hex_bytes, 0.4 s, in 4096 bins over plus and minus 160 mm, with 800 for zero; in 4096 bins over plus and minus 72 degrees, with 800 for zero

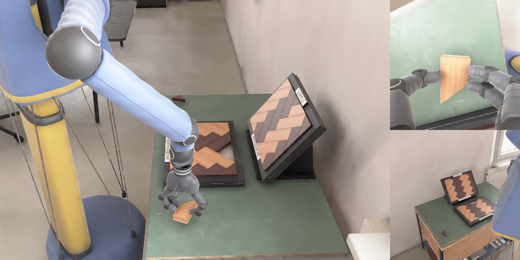R -44 1018 1020, 0 100 1, -92 0 38, 45, tips 0 -35 159, 15 32 160, -15 32 160. Base. Camera 1094, 0 55 83, 100 0 0

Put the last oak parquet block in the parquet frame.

4707DA6E48047FB9F7CD880081B7FF8007E67F58007E67F5800800800
